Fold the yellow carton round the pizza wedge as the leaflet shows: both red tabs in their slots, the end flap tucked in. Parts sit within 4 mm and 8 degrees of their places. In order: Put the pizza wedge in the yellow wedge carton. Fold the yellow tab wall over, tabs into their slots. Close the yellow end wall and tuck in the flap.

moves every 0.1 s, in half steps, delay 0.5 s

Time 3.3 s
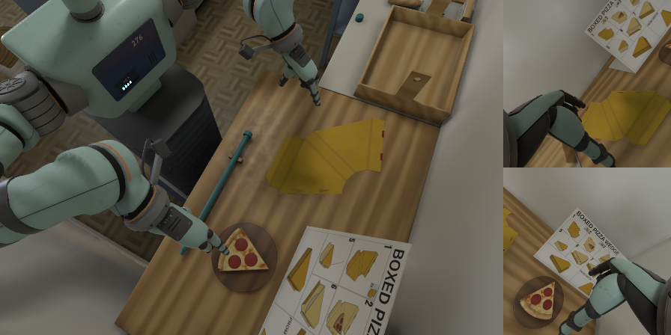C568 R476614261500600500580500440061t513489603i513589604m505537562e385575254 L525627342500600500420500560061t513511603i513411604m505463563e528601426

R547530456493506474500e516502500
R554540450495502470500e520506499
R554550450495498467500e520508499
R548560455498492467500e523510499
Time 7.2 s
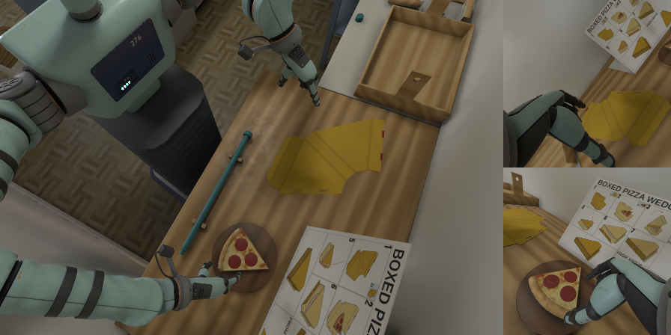C568 R476666246514591539595499469038t513504605i513573606m505537562e396578254 L525627342500600500420500560061t513511603i513411604m505463563e528601426

L465534435490500506500t500493501i500507501
L459542422488500508500t500490501i500510501
L457542421488500508500t500490502i500509502m500500499
L457542421488500508500t500501500i500499499e491552426
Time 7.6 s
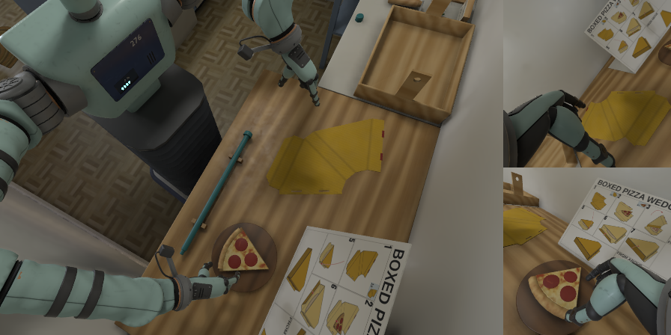C568 R476666246514591539595499469042t513502605i513576605m505537562e396578254 L525627342500600500420500560061t513511603i513411604m505463563e528601426

L457542423488500508500t500499500i500501499e485554428
L457542423487500506500e481552432
L457542423487500506500e476550436
L457542423487500509500t500497500
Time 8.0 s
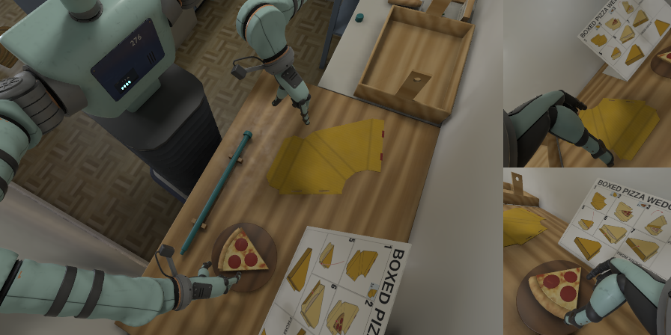C568 R476666246514591538595499469044t513501604i513577605m505537563e396578254 L518635328495600494420500560050t513504604i513420606m505463563e529608411

L457542423487500509500t500488501i500513501m500500499
L460542424485500508500t500498500i499500500m500500501
L460542424485500508500
L458542425488500508500
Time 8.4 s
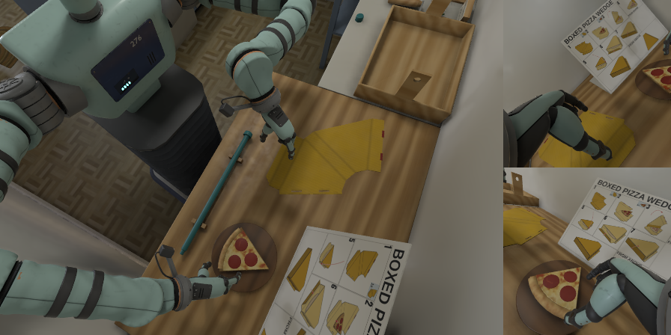C568 R476666246514591538595499469044t513501604i513577605m505537563e396578254 L509645310489598486420500560047t513502605i513422605m505463562e525618396

L457542423488500508500
L460542424485500508500
L462538429487500506500
L476522457
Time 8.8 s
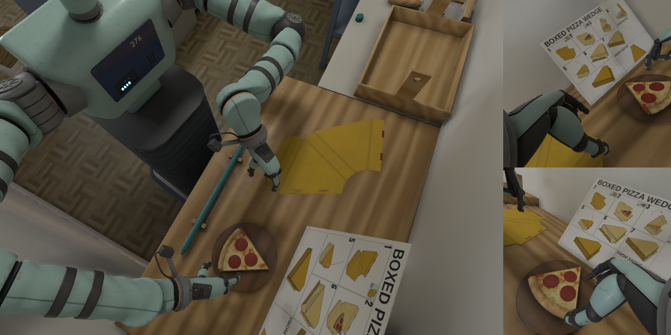C568 R476666246514591539595499469044t513501604i513577605m505537563e396578254 L501653295484596478420500560037t513495605i513429606m505463562e519625386

R498496504 L492506488496500501500
L500498503
hold
hold
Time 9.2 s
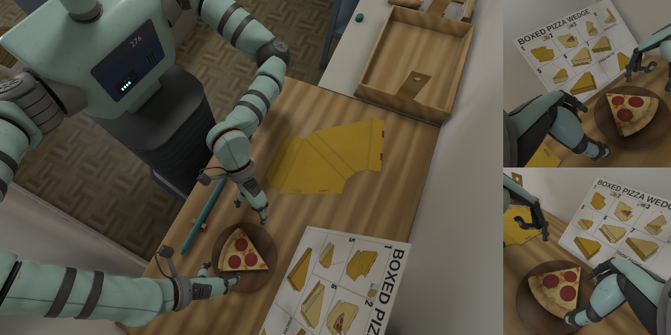C568 R476666246514591539595499469044t513501604i513577605m505537563e396578254 L491664275478593469420500560044t513499605i512423605m505463563e506633371

hold
L500494503
hold
L500494506
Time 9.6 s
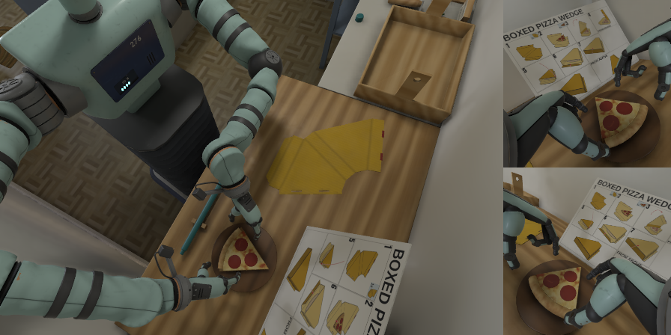C568 R476666246514591539595499469044t513501604i513577605m505537563e396578254 L489666271477592467420501560044t513499605i512423605m505463563e505634370

hold
hold
hold
R497526500e514522495 L497526500
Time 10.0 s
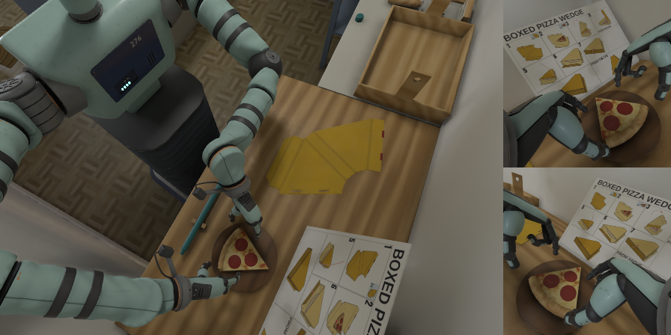C568 R476666246514591539595499469044t513501604i513577605m505537563e396578254 L489666271477592467420501560044t513499605i512423605m505463563e505634371

R496552498 L496552498e487520498
R500554500 L497554497e486520499
R503540503 L497540497e487514498
R504524510 L496524495
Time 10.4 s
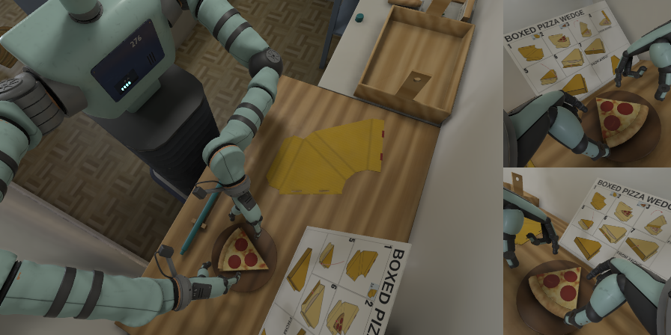C568 R476666246514591539595499469044t513501604i513577605m505537563e396578254 L489666271477591467420501560044t513499605i512423605m505463563e505634371

R508506515 L495506491
R510498518 L495498488
R509498516 L495498488
R506498510t500502500 L496496493i501500500
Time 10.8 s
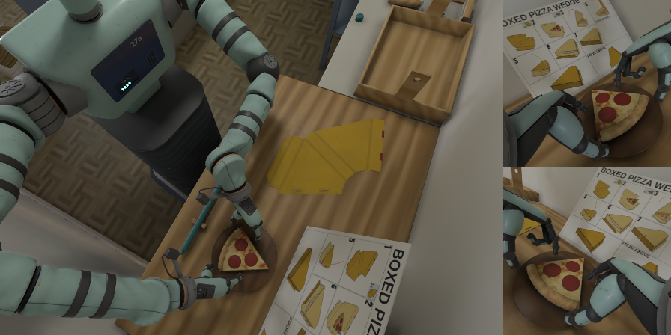C568 R476677246513591539595499469044t513501604i513577605m505537563e398587252 L488677270477592467420501560044t513499605i512423605m505463563e503638371

hold
Ri502501501
Rt500503501 Li503499501
R500496506t500505501i502496501 Lt500498500i503503500
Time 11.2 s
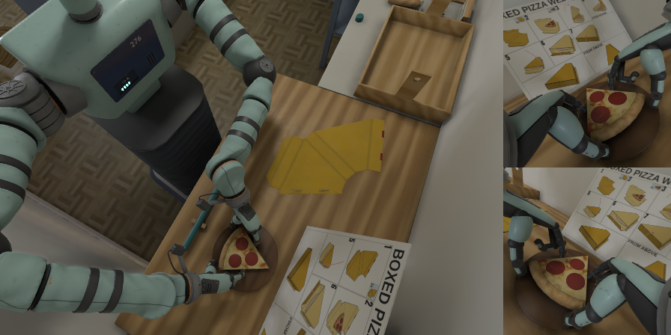C568 R478678248513591538595499469045t513500604i512577605m505537563e399588252 L488678268477592467420501560044t513499605i512423605m505463563e501638369

R500492506m500500499 L496490501t500496500i502504500
R500482506t500506500i502494500m500500497 L497480500t500496500
R500456506t500506500 L497454500m500500499
R500434506m500500497 L497434503t500495501i501505501m501500497
R500450506i501495500m500500497 L495452504
L497478503t500494500i501506500m500500497
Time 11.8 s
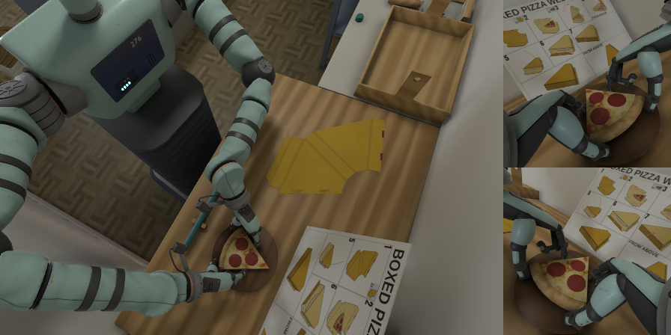C568 R478678248514591538595499469042t513502605i511576606m505537563e400587252 L488678267477592467420501559042t513499605i512424605m505463563e500638368

R501494504m500500497 Li502506500m500500497
R501496504
R504496510 L502496506m500500497
R526496533 L523498530
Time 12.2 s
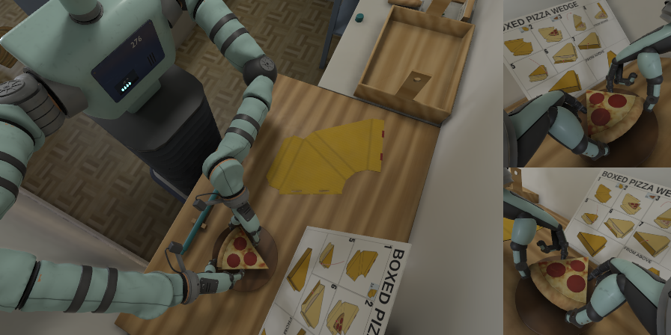C568 R478669248514591538595499469040t512503604i511575605m505537559e398580254 L488669267477592467420501560040t513497605i511426605m505463561e502634367

R550498557 L546500556e543506550
R562500571 L558500566498500501500e550504563
R563500572 L559500568e545504564
R560500569t500507500i502494501 L558500566
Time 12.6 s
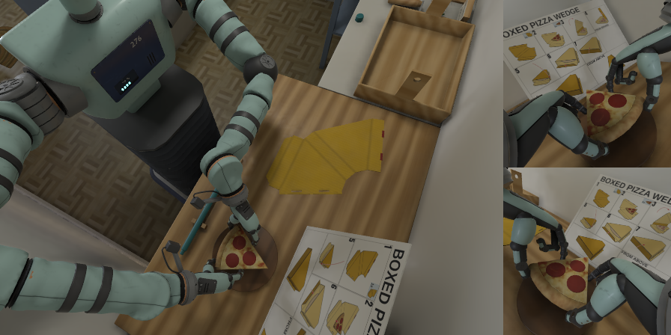C568 R478669248514591538595499469040t512503604i511574605m505537556e399579254 L488668267477592467420501560040t512497604i511427605m505463558e502634367

R558500569 L557500565
R558498569 L557500565
R560500569 L558500566
R562500571 L559500565
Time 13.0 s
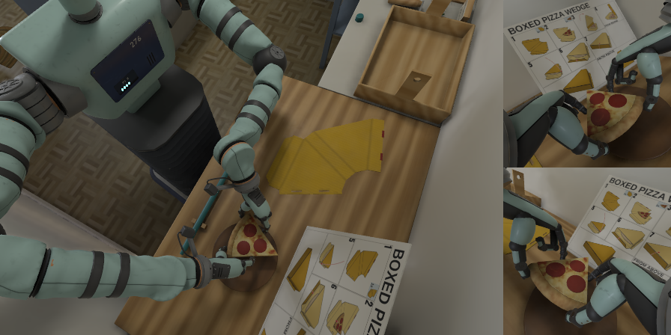C568 R489669259513591538595499469040t512503604i511574605m505537556e409580257 L498669278477591466419501559040t513497604i511427605m505463556e512636380

R560500569499498498500 L559502565500500500500
R560498569 L557502565e519486568
R560500569 L557500565
R559500571 L557500565
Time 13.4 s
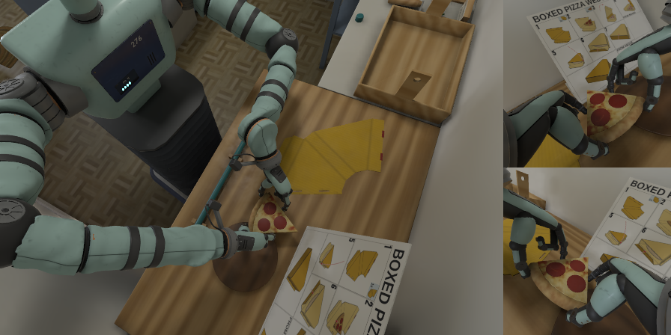C568 R501670273514591538595499469039t512504604i511574605m505537556e420581262 L511670292477591466419501559040t513497604i511427605m505463556e519636396

R558500569 L557500565
R559500568 L557500565
R555500563 L553500560
R533498541 L532498536
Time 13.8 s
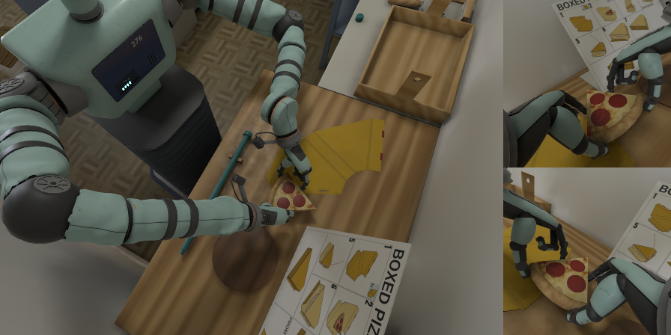C568 R515671287513592538595499469039t512504604i510574605m505537556e433583271 L524671306477591466419501558039t513497604i511427605m505463556e523634411

R510496518
R500494503502498499500
hold
R497496503
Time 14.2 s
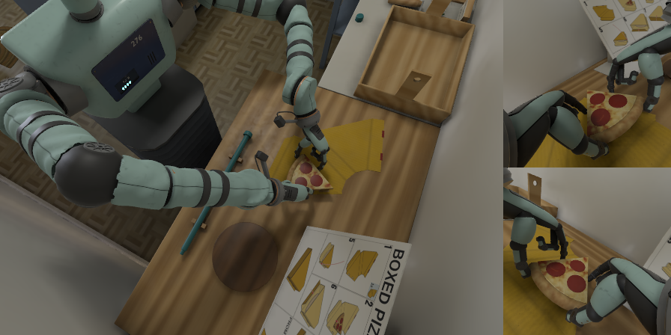C568 R526672300513592538595499469039t512504604i510574605m505537556e443584282 L536672319477591466419501559039t513497604i511427605m505463556e524632422

R497500505 L494498500
R495516504 L494514500
R494530502 L492530499
R496530501 L493530498
